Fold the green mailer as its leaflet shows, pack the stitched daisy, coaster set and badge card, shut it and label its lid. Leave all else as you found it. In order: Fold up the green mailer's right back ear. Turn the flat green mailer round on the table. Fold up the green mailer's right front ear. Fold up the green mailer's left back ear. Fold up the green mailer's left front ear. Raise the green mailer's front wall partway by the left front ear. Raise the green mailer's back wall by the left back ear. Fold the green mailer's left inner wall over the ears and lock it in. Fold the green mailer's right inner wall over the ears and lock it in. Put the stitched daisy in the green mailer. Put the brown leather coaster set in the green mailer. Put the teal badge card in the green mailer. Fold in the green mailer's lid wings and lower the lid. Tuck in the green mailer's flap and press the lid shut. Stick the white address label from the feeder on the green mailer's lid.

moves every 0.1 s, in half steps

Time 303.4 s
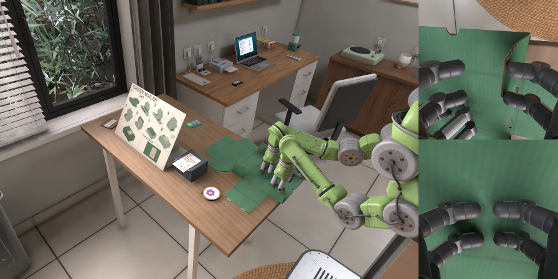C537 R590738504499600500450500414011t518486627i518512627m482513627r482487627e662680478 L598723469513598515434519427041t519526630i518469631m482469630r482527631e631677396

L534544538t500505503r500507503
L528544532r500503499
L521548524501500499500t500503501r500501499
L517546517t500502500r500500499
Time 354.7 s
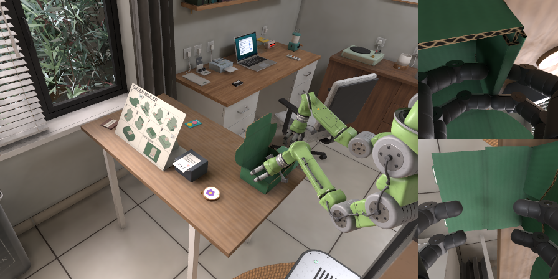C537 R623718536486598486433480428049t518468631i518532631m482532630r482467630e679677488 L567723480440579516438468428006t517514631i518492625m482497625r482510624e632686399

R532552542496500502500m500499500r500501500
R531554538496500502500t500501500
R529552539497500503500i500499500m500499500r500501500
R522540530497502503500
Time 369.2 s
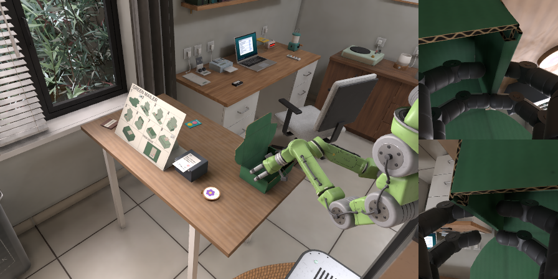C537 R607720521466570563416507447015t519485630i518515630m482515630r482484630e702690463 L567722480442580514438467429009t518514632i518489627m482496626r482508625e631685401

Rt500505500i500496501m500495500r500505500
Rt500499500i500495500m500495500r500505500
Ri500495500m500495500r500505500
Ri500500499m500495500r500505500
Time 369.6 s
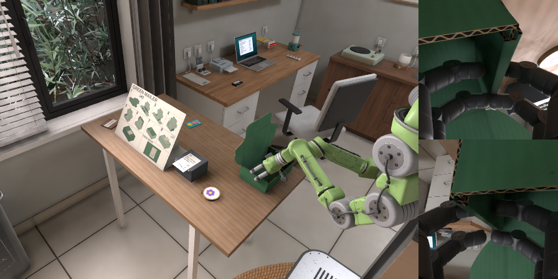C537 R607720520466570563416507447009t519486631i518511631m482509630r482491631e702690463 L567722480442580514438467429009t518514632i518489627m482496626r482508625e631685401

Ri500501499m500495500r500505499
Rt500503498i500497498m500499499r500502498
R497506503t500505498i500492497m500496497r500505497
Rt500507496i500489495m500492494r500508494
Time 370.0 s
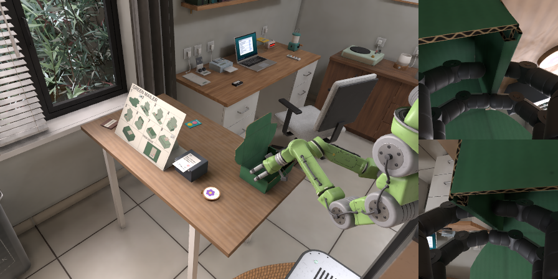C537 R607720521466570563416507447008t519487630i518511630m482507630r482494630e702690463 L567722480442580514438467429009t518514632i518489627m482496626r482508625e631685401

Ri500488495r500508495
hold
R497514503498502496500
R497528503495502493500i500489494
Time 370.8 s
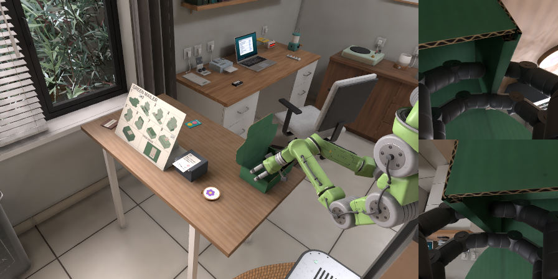C537 R606722520469576558417508445007t519486630i518509629m482505626r482494626e698690464 L567722480442580514438467429009t518514632i518489627m482496626r482508626e631685401

hold
hold
hold
R504546501494502495500t500504498i500496498m500497500r500504500 L504548493495498490500t500494495i500499500m500505500r500490500
R501542501493502496500t500500501i500499500m500499500r500501500 L502544494499498486500t500500498i500495502m500496503r500499503
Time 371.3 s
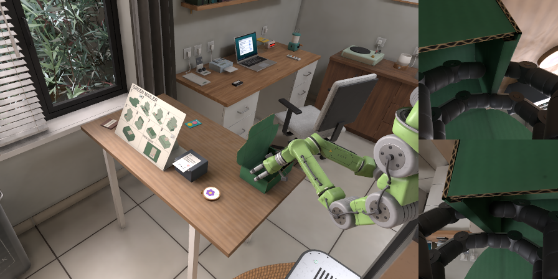C537 R606722520469576557417507445007t519486630i518509629m482505625r482493626e698690464 L567722480442580515438468428009t518514632i518489627m482496626r482508626e631685401

R500538503491502498500t500499500i500501500m500501500r500499500 L501540496500498484500t500505499i500491503m500486504r500510505
R500534503493502499500t500499499i500502500m500502501r500499501 L500534497502498486500t500507500i500490503m500483504r500514505
R499528501493502499500t500498499i500503500m500503503r500498503 L500526497502498489500t500507501r500516508
R499522501493500499500t500498500i500504501m500504504r500497504 L497520497502498489500t500504499m500493501r500517510
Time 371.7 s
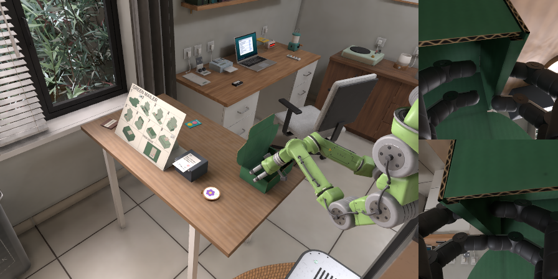C537 R606723521468577555416504445011t519483630i518510628m482506622r482493623e697690464 L568723481448584518436476427026t518521632i518479630m482481630r482512622e630685401

R499520501494500500500t500492501i500510501m500514507r500487506 L496516496506498487500r500519511
R499518501493500502500t500493501i500510502m500519509r500482509 L494514495509500487500t500499499r500520512
R501516501493500502500t500497500i500508501m500522510r500479510 L494514495510500485500t500499500r500520512
R501508501495500503500m500522511r500490505 L494510495509500487500r500520512
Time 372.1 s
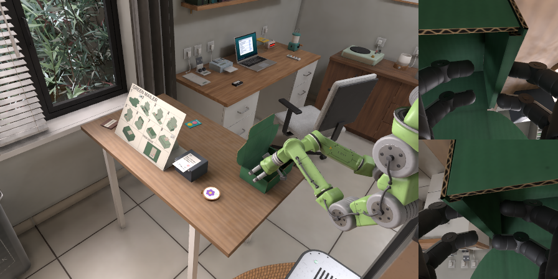C537 R606723521466579551417500445028t519477631i518520630m482515625r482477631e698690464 L568722481455586524435486426028t518522631i518478630m482478631r482520628e630685399

R497488500496500502500r500499500 L494492495506500490500r500518510
R497456500m500499500r500504498 L496458499r500495498
R501446499m500493497 L501448499r500488495
R507446495499500499500t500502500i500499500m500502497r500503499 L504452498499500501500t500505500i500495501m500495500r500493495
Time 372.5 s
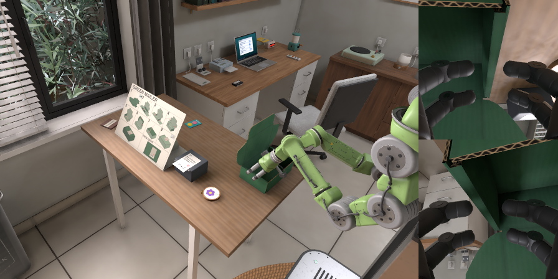C537 R605716521465579550417499445028t519478631i518522630m482526632r482477631e697689465 L567716481458587526434491425028t518522631i518478630m482478631r482528634e630684399

R527452476491494492500m500500499r500502500 L504462498491500508500t500510501i500489501m500489501r500504498
R549458453484488485500m500495500 L504476496483500517500t500513506i500485508m500484508r500513507
R564462439479484481500t500501499i500496499m500493499r500504499 L504486490477498523500t500514512i500483515m500482515r500516514
R570464436477482477500t500501500i500500501m500499500r500501500 L502492480476498521500t500516514i500487512m500487512r500513512
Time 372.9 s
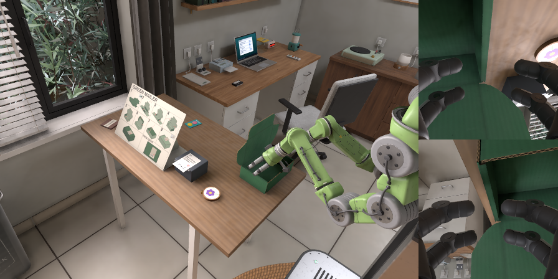C537 R614706512469586540421500439025t519480630i518520630m482523631r482480630e699687464 L567710479450585517436477427058t519536638i518462639m482462639r482538640e630682402

R571464435476482476500t500499500i500500501m500499500 L489496455482498503500t500516509i500484507m500484507r500516507
R571466432475482478500t500503499i500495498m500493498r500506498 L474500432489496482500
R569466430475482478500t500500501i500501500m500497500r500499500 L460502422493496472500t500506500
R564468436476484479500t500499501r500498501 L447502430494496471500t500503499
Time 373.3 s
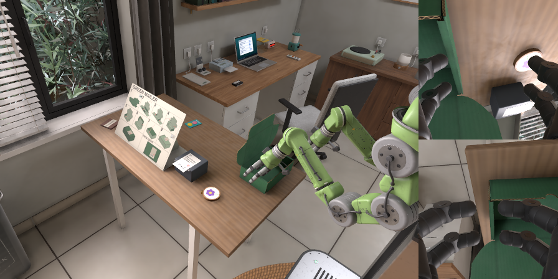C537 R630698498479596521430500429020t519481630i518517630m482519629r482483629e704680462 L563708467456589508435474428089t519552647i518447646m482447646r482553647e629680400

R541480459485490487500 L426502454494494468500t500502500
Rt500499500 L408502480494494468500
Re505468497 L396502494492494469500e444474539
L392504495492494469500
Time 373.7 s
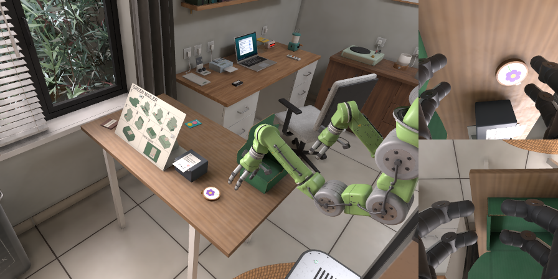C537 R635695493484598514433500426025t519479631i518520631m482520630r482480631e708674461 L546709460477597503433487427092t519554647i518446646m482446646r482554647e614674409

L392502498492494469500
L396504497494494471500
L418526499497496479500
L441550504498498487500
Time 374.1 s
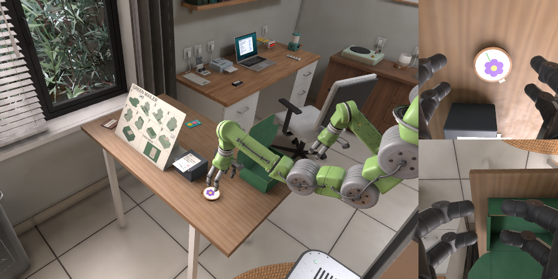C537 R635695493484598514433500426025t519479631i518520631m482520630r482480631e708673460 L525711459499600499435499424092t519554647i518446646m482446646r482554647e590662419

L462578509500498494500
L478588513
L492564509
hold
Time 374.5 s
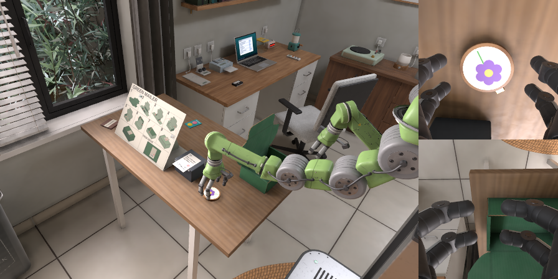C537 R635695493484598514433500426025t519479631i518520631m482520630r482480631e708673460 L519725460503600498435501424092t519554647i518446646m482446646r482554647e583661421

L503506503
hold
hold
hold
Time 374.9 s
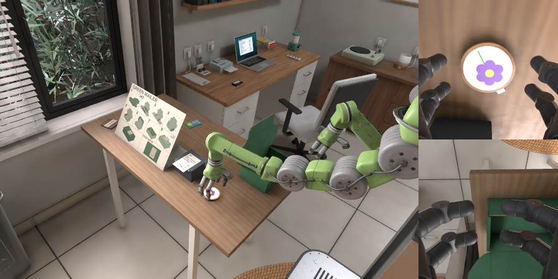C537 R635695493484598514433500426025t519479631i518520631m482520630r482480631e708673460 L520726460502600498435500424092t519554647i518446646m482446646r482554647e584662421

R504504498
R507504495 L501502499
R507504495
R505504497
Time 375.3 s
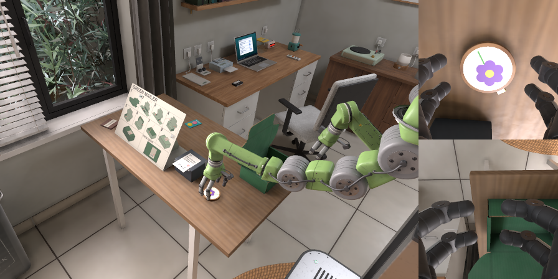C537 R636695493484598514433500426025t519479631i518520631m482520630r482480631e709673460 L520726460502600499435500424092t519554647i518446646m482446646r482554647e584662421

hold
hold
L496530504500502500500t500498500i500502500m500501500r500499500
L492554509t500497500i500503500m500503500r500498500
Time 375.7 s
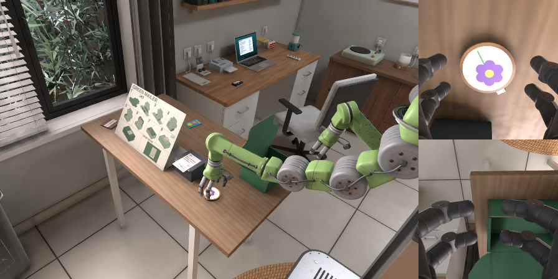C537 R636695493484598514433500426025t519479631i518520631m482520630r482480631e709673460 L519728461502600498435500424091t519554647i518447646m482446646r482554647e584662421

L493546507t500493500i500510501m500510501r500490501
L496524504t500499500i500502500m500501500r500499500
L500510500t500495500i500509500m500508500r500492500
Lt500501500i500497500m500498500r500501500
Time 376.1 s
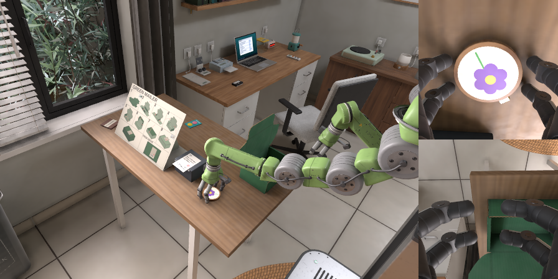C537 R636695493484598514433500426025t519479631i518520631m482520630r482480631e709673460 L518733462502600498435500424080t519549647i518453647m482452647r482549647e582661423

L501508499i500497500m500498500
Lt500500499i500503498m500502500r500497500
Lt500495500i500505500m500505499r500495500
Li500506498
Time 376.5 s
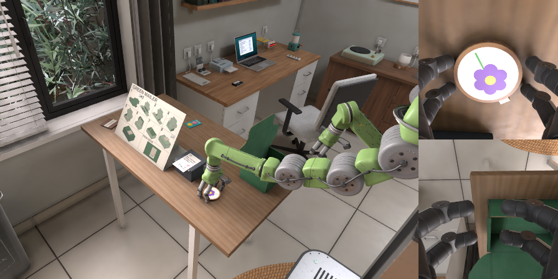C537 R636695493484598514433500426025t519479631i518520631m482520630r482480631e709673460 L518733462501600499435500424076t519547646i518456646m482453646r482548646e582662422

Lt500496499i500503498m500505497r500495499
Lt500497497r500494498
Lt500498498i500500499m500501500r500496499
Lt500494501i500509498m500508499r500491501
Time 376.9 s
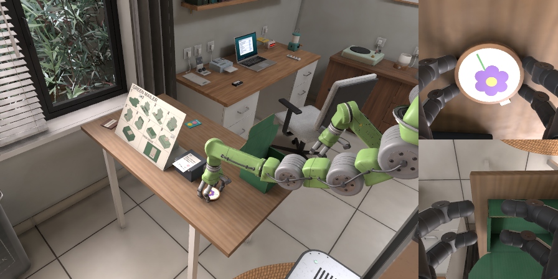C537 R636695493484598514433500426025t519479631i518520631m482520630r482480631e709673460 L518734462501600498435500424069t519543644i518458644m482458644r482545645e582662422

Lt500489501i500516497m500515498r500485501
Lt500489500i500516497m500515497r500483500
Li500512498m500511498r500485499
hold
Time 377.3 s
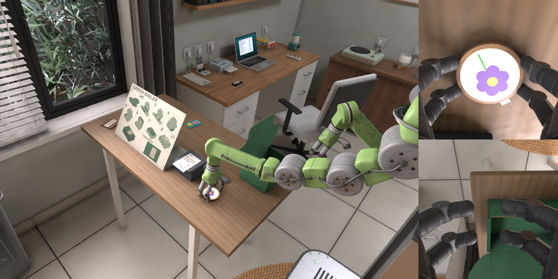C537 R636695493484598514433500426025t519479631i518520631m482520630r482480631e709673460 L518733462501600498435499424063t519541646i518462643m482462643r482542646e582662422

Lr500486499
hold
L501504501t500492499i500510499m500509499r500488500
L501494501
L501476501i500509499
L500440500r500490499
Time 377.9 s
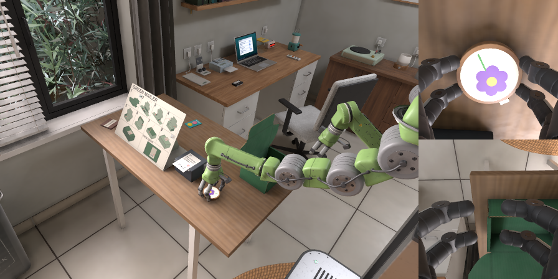C537 R636695493484598514433500426025t519479631i518520631m482520630r482480631e709673460 L519732462502600498435500424062t519540646i518462643m482462643r482541646e582661422

L501410499i500510499
L508400499r500489499
L523410499
L557442499499502499500
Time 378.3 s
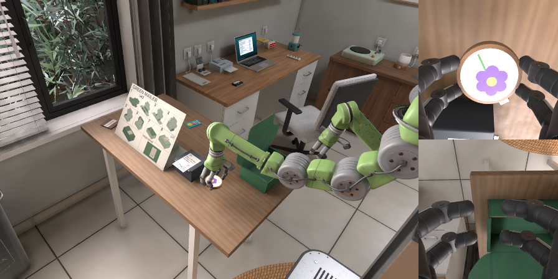C537 R636695493484598514433500426025t519479631i518520631m482520630r482480631e709673460 L521712462501600499435500424062t519540646i518462643m482462644r482541646e585659421

L586476499
L606496498499504499500
R501502499500500500500 L615500497
R501502499 L616502496
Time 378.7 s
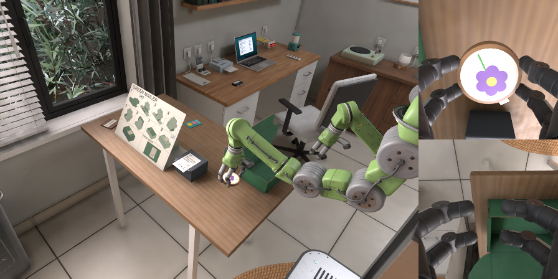C537 R636695493485598514433500426025t519479631i518520631m482520630r482480631e709673460 L541708462500600499433500426062t519540646i518462643m482462644r482541646e600666417

L612504500497502497500
L603504519
L593504540500504497500
L579504564500504497500
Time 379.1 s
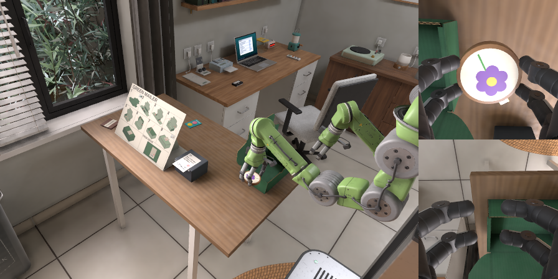C537 R636695492485598514433500426025t519479631i518520631m482520630r482480631e709673460 L563708466501600499432499427062t519540646i518462643m482462644r482541646e613669413

L572506582
L565504592499502499500
L567504594
L565504592501502499500
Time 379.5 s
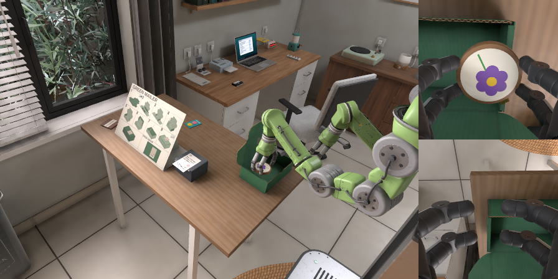C537 R636695493485598514433500426025t519479631i518520631m482520630r482480631e709673460 L577708484501600497431499428062t519540646i518462643m482462644r482541646e615669423

L562508587503504500500
L548534566
L530564542
L514592520
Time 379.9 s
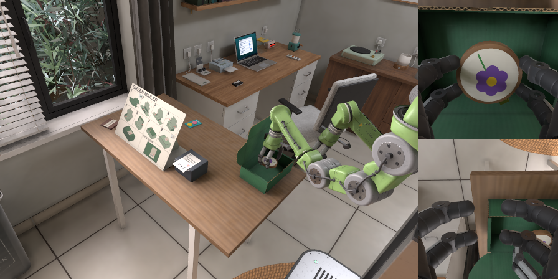C537 R636695493485598514433500426025t519479631i518520631m482520630r482480631e709673460 L586715499501600497430499429062t519540646i518462643m482462644r482541646e616670432

L503602505
L501586499
L500558497t500494499i500507499m500507499r500492499
L500530500t500498500i500502500m500502500r500497500
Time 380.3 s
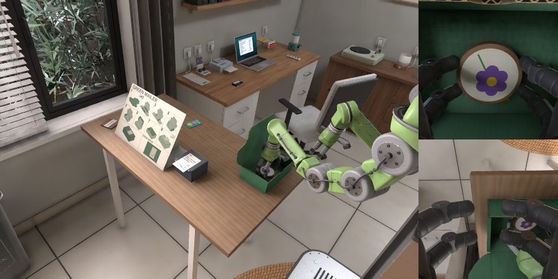C537 R636695493485598514433500426025t519479631i518520631m482520630r482480631e709673460 L587732499502600497429499429062t519540646i518462643m482462644r482541646e617675431

Lt500501501i500500501m500500501r500500501
Lt500501501i500499502m500499502r500501500
Lt500502501i500499504m500499503r500502501
Lt500502500i500499503m500499502r500503500
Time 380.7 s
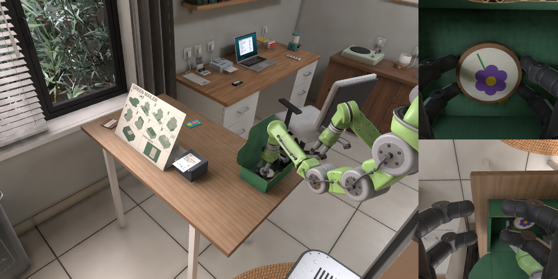C537 R636695493485598514433500426025t519479631i518520631m482520630r482480631e709673460 L587733500501600498429499429067t519542647i518459645m482459646r482542646e617676430

Lt500506500i500494502m500494502r500507501
Li500492500m500491501r500509500
Lt500505500m500489500r500510500
Lm500489499r500509499
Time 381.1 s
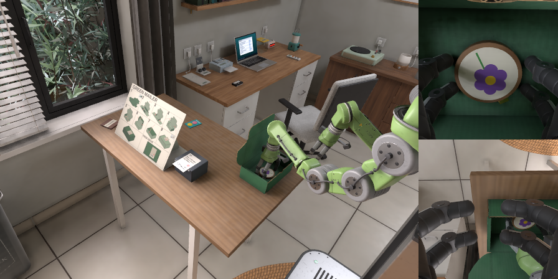C537 R636695493485598514433500426025t519479631i518520631m482520630r482480631e709673460 L587732499501600499430500429080t519548647i518452647m482455647r482550647e617676430

Li500498500m500490500r500504500
Lm500493500r500502500
Li500499500m500496500
Lr500500499
Lm500499500r500499500
Lm500500499r500499500
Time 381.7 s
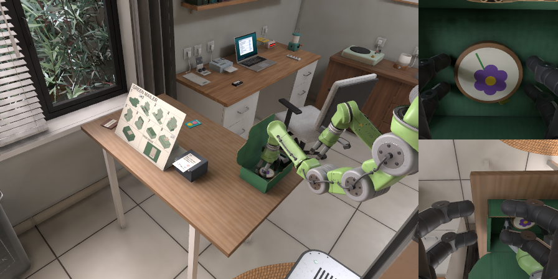C537 R636695493485598514433500426025t519479631i518520631m482520630r482480631e709673460 L587733499501600499430500429083t519549647i518450647m482446647r482553646e617676430

Lm500501500r500498501
Rt500498500i500502500m500503500r500497500 L501498499m500502500r500497501
R497498503504500504500t500492500i500508500m500509500r500492500 L500460500m500504500r500497500
R496492507509500508500t500488502i500513503m500514503r500487503 L500418500
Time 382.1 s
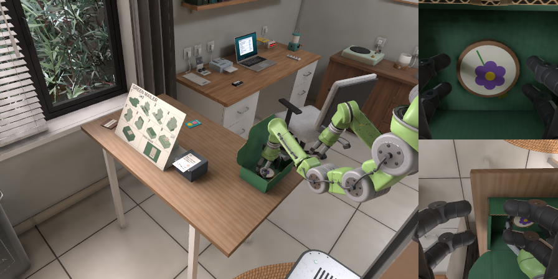C537 R636694493483597516433500426035t519474631i518525631m482525631r482475631e709673460 L587727500501600498429500429083t519549647i518450647m482448646r482550647e617675430

R495490509509500511500t500487507i500517510m500516510r500484510 L499398499
R495492509509500511500t500483515i500513514m500513514r500487514 L499404492499502499500t500504500i500496500m500498500r500504500
R495492509509500511500t500484513i500514511m500514511r500486511 L497432473499514499500t500508500i500493500m500494500r500507500
R495490509510500509500t500484507i500518506m500518506r500482506 L494462449499526499500
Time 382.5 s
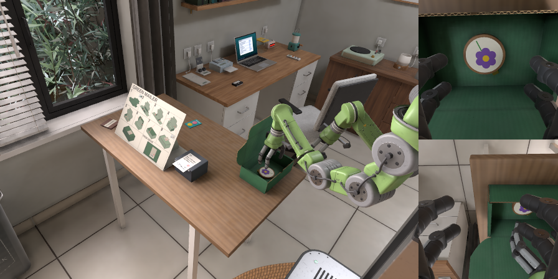C537 R634692495476595521433499426071t519456645i518542644m482542644r482458644e710676460 L587710497501600499427500432090t519553647i518447647m482447646r482553647e617670430

R495490509510500509500t500485501i500520502m500520502r500480502 L491484431499534499500r500504500
R495492509512500511500t500483500i500518501m500518501r500482501 L490494424497538500500
R495492509511500512500r500489500 L489500421497538500500
R495492509509500511500 L492500421497538500500
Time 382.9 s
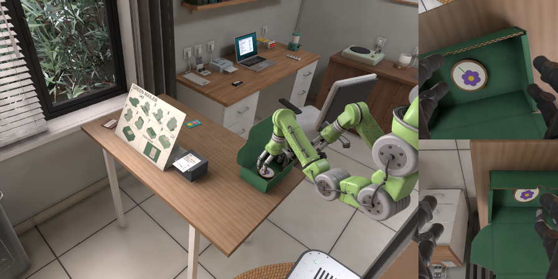C537 R633688498468590528433500425115t519435647i518565647m482565647r482435647e712678459 L585707480501600498410500456098t519557647i518444647m482444646r482557647e620670418

R494490510509500511500m500501500 L491500420499538499500
R494490510510500509500 L489500421500540500500
R495492509510500509500 L489502421499540501500
R495492509509500511500 L491500420497538500500
